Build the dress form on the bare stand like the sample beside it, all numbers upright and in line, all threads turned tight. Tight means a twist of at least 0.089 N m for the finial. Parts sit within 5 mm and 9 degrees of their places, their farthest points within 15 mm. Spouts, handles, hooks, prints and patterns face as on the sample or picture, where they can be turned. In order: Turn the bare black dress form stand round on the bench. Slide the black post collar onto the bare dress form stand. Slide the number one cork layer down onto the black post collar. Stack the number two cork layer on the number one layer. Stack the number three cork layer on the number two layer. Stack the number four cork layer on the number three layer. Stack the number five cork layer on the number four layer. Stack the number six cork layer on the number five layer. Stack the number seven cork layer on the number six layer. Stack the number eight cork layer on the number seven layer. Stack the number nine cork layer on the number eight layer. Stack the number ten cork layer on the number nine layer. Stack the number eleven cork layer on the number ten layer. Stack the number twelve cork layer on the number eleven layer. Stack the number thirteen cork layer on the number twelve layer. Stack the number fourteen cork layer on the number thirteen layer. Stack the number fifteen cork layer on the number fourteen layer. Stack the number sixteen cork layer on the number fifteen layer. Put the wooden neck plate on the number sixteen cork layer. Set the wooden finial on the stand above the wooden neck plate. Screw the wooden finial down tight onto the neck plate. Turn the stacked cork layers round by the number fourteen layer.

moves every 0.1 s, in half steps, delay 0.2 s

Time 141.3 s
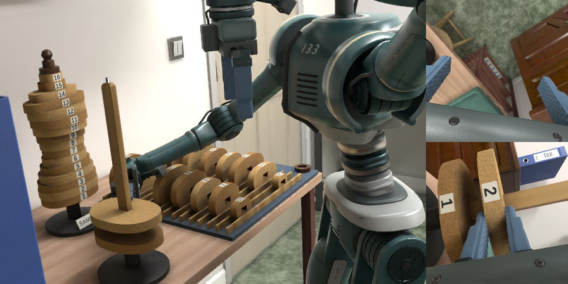C518 R440626533514500401500400500021e500605614 L506550444499600500513500401110e571512411

hold
hold
R500500500
hold
hold
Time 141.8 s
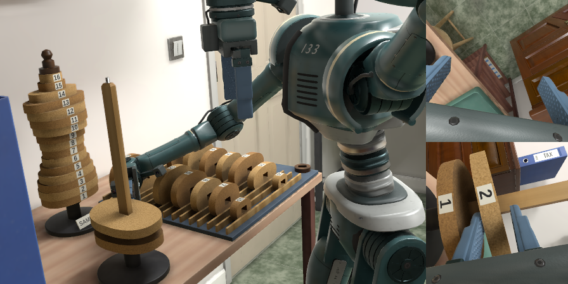C518 R440625533514500401500400500033e500605615 L506550444499600500513500401110e571512411

R501502506500498500500
R504502513502496500500
R500500524
R497498534
R494492548500498500500
R495484554502496500500
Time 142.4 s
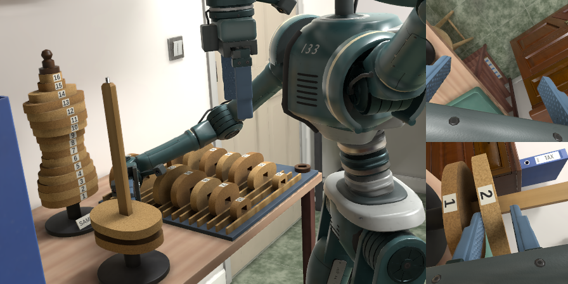C518 R440626537516501401500400499033e500604616 L506550444499600500513500401110e571512411

R498476552508496503500
R501474545513494508500
R509474534519492511500
R517478523524492514500
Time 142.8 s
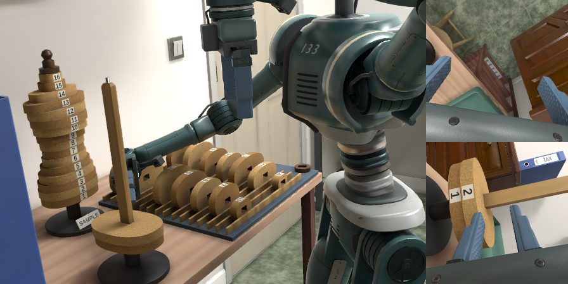C518 R440622547518505402502400496033e500600622 L506550444499600500513500401110e571512411

R524490514530494517500e512466553
R529500507531496521500e514466551
R532508503533496521500
R532510501533496521500
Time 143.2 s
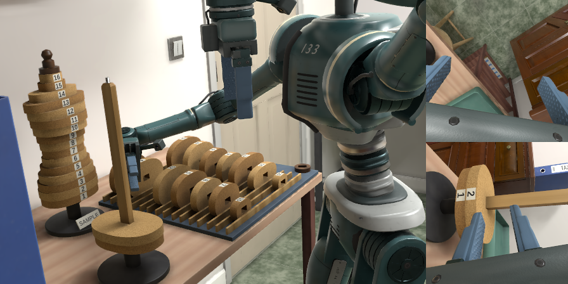C518 R443619551521525405514403478033e502594632 L506550444499600500513500401110e571512411

R532512501531494521500
R530510501529494523500
R526508500529490523500
R524506500527486522500
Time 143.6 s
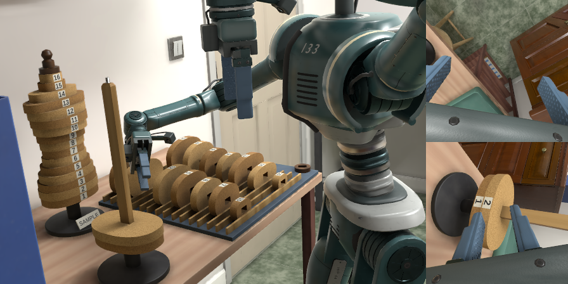C518 R450621551518548414530414458033e504588640 L506550444499600500513500401110e571512411

R520502499523482522500
R520502499519480519500
R520498499515478510500
R524498500510478502500
